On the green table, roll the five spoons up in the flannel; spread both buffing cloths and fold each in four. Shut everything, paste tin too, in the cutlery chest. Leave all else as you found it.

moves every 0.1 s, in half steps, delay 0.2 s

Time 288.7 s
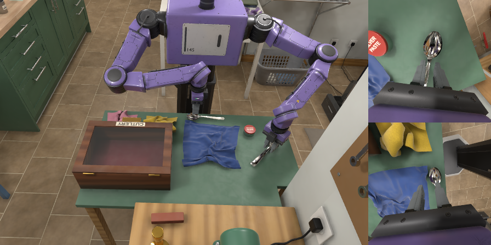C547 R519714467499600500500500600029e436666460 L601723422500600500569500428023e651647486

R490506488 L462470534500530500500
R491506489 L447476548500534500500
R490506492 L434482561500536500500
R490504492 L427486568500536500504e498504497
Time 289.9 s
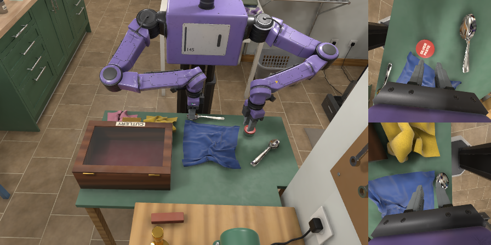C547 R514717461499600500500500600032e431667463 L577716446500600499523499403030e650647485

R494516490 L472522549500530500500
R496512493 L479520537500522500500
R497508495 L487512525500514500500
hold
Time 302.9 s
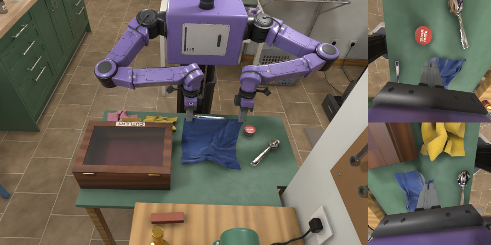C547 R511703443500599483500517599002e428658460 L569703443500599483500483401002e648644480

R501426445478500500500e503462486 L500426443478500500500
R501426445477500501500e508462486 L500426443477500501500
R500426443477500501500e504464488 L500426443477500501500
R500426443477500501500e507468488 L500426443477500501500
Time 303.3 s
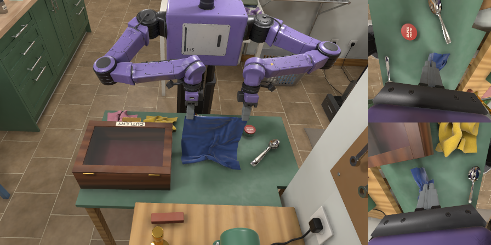C547 R511691434500596473500527596002e429652458 L569691434500596473500473404002e647640479

R500426441477500501500 L498426442477500501500
R500426441476500499500 L500428441476500499500
R500428441476500499500 L499428439476500499500
R499428439474500500500e507480493 L499430439474500500500
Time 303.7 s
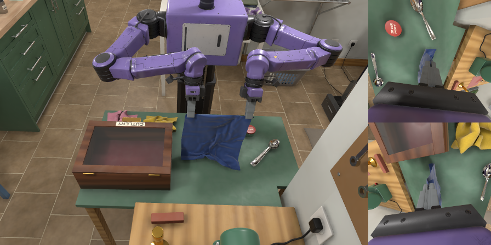C547 R511680425499592461500539592002e430647456 L569680425500592461500461408002e647637477

R499428439474500500500 L499428439474500500500
R500428436474500500500 L500428436474500500500e492492488
R499428435474500500500 L500426433474500500500
R500428433472500501500 L500428433474500500500
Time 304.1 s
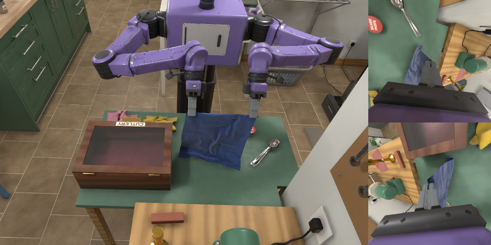C547 R511669415500586449500551586002e431643455 L569668415500586449499449414002e645634476

R501432431472500501500e512492492 L499432432472500501500
R500438429474500500500e515500493 L500440429472500501500
R500448426477500501500e515506493 L499448427475500502500
R499458425478500500500e517510494 L500458422477500501500
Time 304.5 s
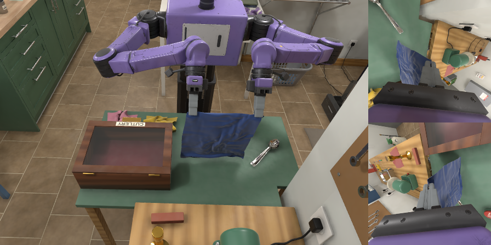C547 R512658404499578437500563578002e434641454 L569658404500578437500437422002e643633473

R499466420479500501500 L501466419481500500500
R500472417481500500500 L500472417483500499500e477508475
R498478418483498499500 L501476419484500501500
R499482425486498500500 L499482425486500500500
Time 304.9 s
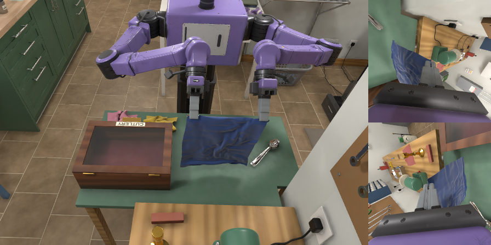C547 R512651392499570429500571570002e436642453 L569651391500570429500429430002e640633470

R500488436488500500500e516508495 L500486436487500501500
R499492451490500499500 L499492451490500499500
R500496469493500500500 L500496469
hold
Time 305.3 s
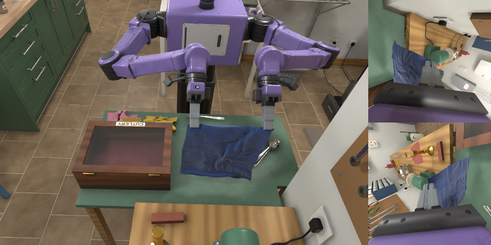C547 R512649381499566425500575566002e439643452 L569649380500566424500424434002e637634467

hold
L500500500498500501500
hold
hold
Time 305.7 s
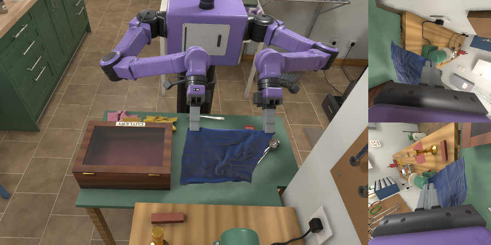C547 R511649379499564423500577564002e439643452 L569649379500565424500424435002e637634466

hold
hold
R500500500
hold
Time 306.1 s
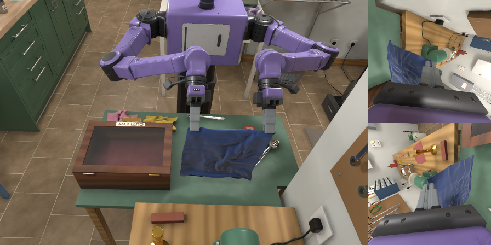C547 R511649379499564423500577564002e439643452 L569649378500564423500423436002e637634466

hold
hold
hold
hold
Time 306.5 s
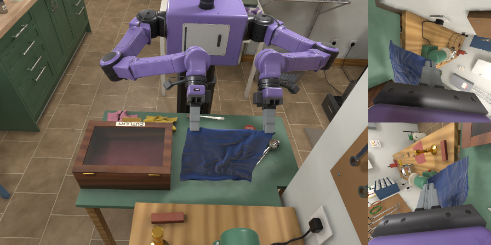C547 R511649379499564423500577564002e439643452 L569649379500564423500423436002e637634466

hold
hold
hold
hold
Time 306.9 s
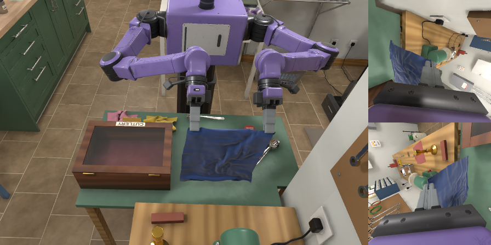C547 R511649379499564423500577564002e439643452 L569649379500564423500423436002e637634466

hold
hold
hold
hold
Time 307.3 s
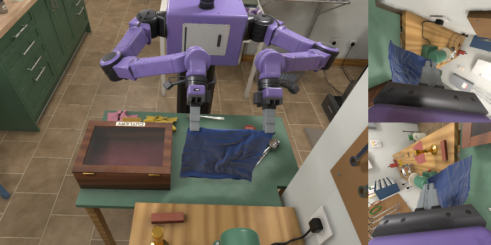C547 R512649379499564423500577564002e439643452 L569649379500564423500423436002e637634466

hold
hold
hold
hold
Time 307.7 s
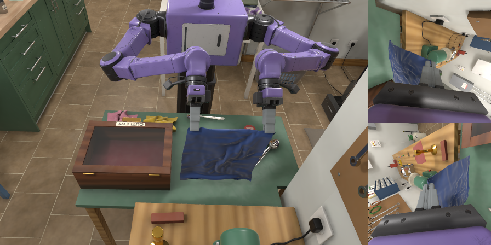C547 R511649379499564423500577564002e439643452 L569649379500564423500423436002e637634466

hold
hold
hold
hold
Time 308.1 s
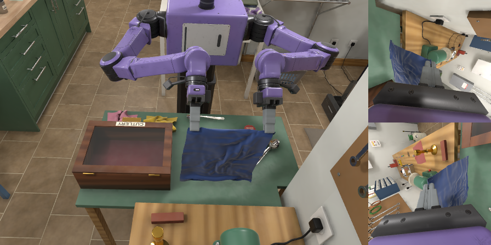C547 R511649379499564423500577564002e439643452 L569649379500564423500423436002e637634466

hold
R499510503502500499500 L499510503503500501500
R499522503506500498500 L499522506504500500500
R498538508511500498500 L498538508510500501500e500512500
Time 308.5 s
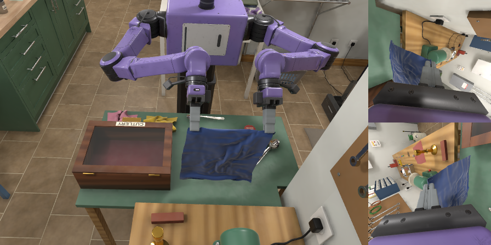C547 R511649379500564423500577564002e439643452 L569649379500564423500423436002e637634466

R499550513513500499500 L499548513514500500500e500516500
R500554522516500499500 L500554522517500501500
R500554531519500500500 L500552533519500500500
R499550543522500500500e492512505 L500550545521500499500
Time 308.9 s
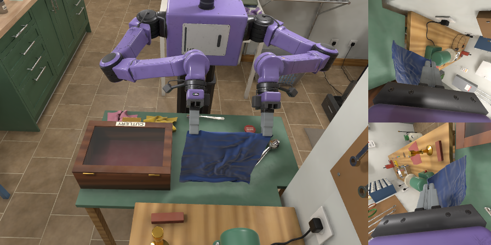C547 R511656381500569427500573569002e438645452 L569656380500569428500428431002e637636466

R500548552522500500500e490512506 L501548554521500499500
R500546559522500500500e490512506 L500546559522500500500
R500546564522500500500e490512506 L501546561522500500500
R501546561522500500500 L501546561522500500500
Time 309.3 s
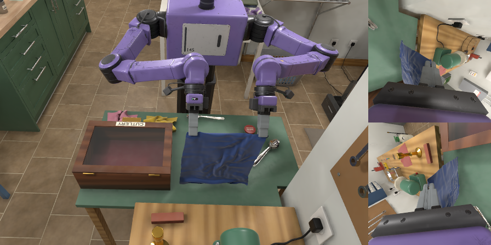C547 R511664388500577436500564577002e437647453 L569664388500577436500436423002e639637468

R502548558522500500500 L500548559521500499500
R501548554521500499500 L500548557521500499500
R499550555519500500500e493512507 L500548552521500499500
R498550553519500500500e491516508 L500550552519500500500e506512510
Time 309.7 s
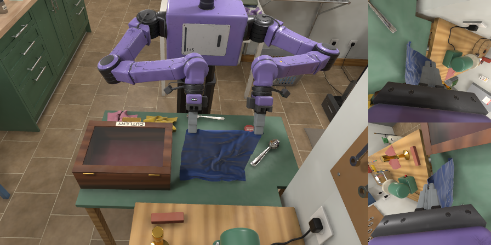C547 R512671397500583445500555583002e435649454 L569671397500583445500445417002e641637470

R500550552519500500500e493516507 L500550552519500500500e508514512
R499550550519500500500e493514507 L500552552519500500500e506516510
R502552551520500502500e493514507 L502550551519500500500
R500552552520500502500e493514507 L502550551519500500500
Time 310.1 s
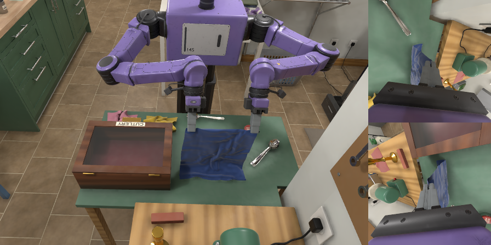C547 R511679406500588453500547588002e433651455 L569679405500588453500453412002e642639472

R500550552521500499500e491512508 L500550552519500500500
R500550552519500500500e495516508 L499550550519500500500
R500550552519500500500 L500550552521500499500
R502550551519500500500 L499550550519500500500
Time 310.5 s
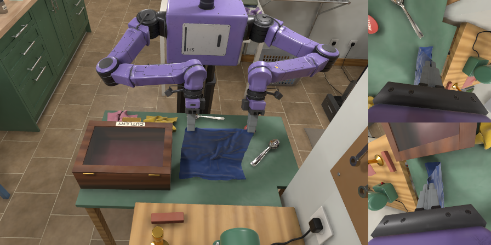C547 R511687414500593463500537593002e432653457 L569687414500593462500462407002e643641473

R502548551517500501500 L502550551517500501500
R502550551516500499500 L500550552517500501500
R500550552514500500500e493522512 L500548552514500500500
R499548550514500500500e494526513 L500548552514500500500
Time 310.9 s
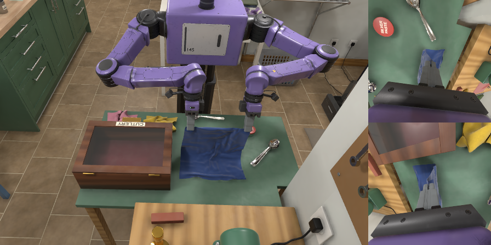C547 R512695422500596472500528596002e431656458 L569695421500596471500471404002e644642475

R499548550514500500500 L500548552514500500500
R499548550514500500500 L501548549514500500500
R500548552516500499500 L500550552516500499500e504522510
R500548552516500499500 L500548552514500500500
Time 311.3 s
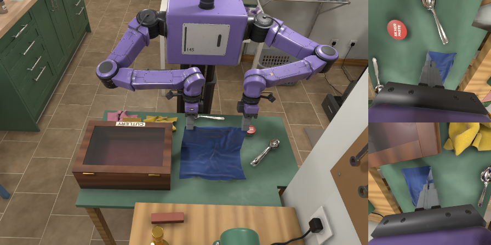C547 R511703430500598479500521598002e430659460 L569703430500598479500479402002e645644477

R500548552516500499500 L500548552516500499500
R500548552514500500500e497526514 L502546551514500500500
R500546552514500500500e498528515 L500548552514500500500
R501548554514500500500 L500546552513500499500
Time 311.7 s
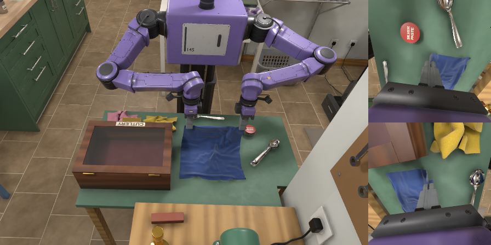C547 R511710438500599487500513599002e429663462 L569710438500599487500487401002e646647478

R500546552512500500500 L500546552512500500500
R500546552512500500500 L500546552512500500500
R500544552512500500500 L501546554512500500500
R501546554512500500500e497528518 L501546554512500500500
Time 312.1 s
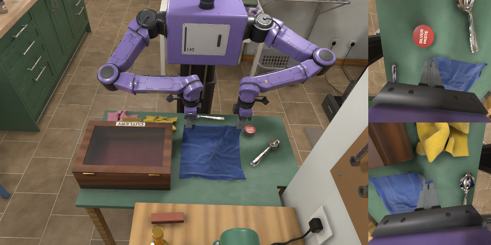C547 R512718446500600494500506600002e429667464 L569718446500600494500494400002e646650480

R502546551509500499500 L499546550510500501500
R500546545507500500500 L500546545507500500500
R500542538 L500542538
R499536529 L499536529e500522512
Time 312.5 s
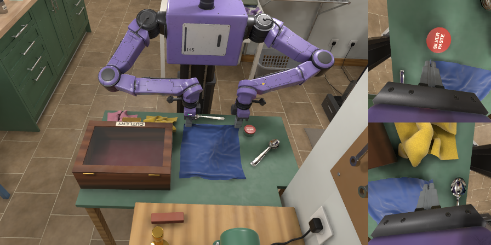C547 R512725454500600499500501600002e429671467 L569725454500600499500499400002e647652481

R500528522 L501528521e499518510
R500518512
L500508507
hold
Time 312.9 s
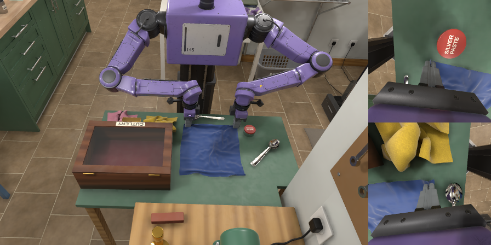C547 R512730458500600500500500600002e428673469 L569730458500600500500500400002e647655483

hold
hold
R500500500500500500524 L500500500500500500524
hold
hold
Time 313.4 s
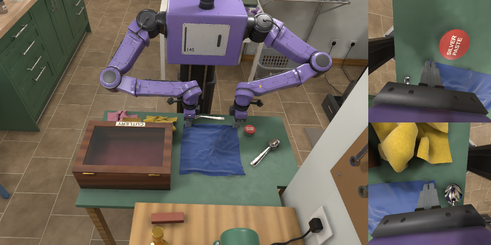C547 R512731458500600500500500600007e428673469 L569731458500600500500500400010e647655483

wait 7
R498486501 L500486500
R498472501e497492495 L500468500
R501454502e498484489 L499450498
R502446503e500480486 L501440497500498500500
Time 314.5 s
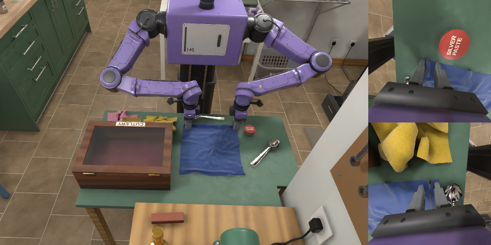C547 R512730458500600500500500600026e428673469 L569730458500600500500500400026e647654483

R505448504 L506442491500488500500
R510460508 L515452483500478500500
R517470513 L531464466502468499500
R526478519 L545472452502462499500
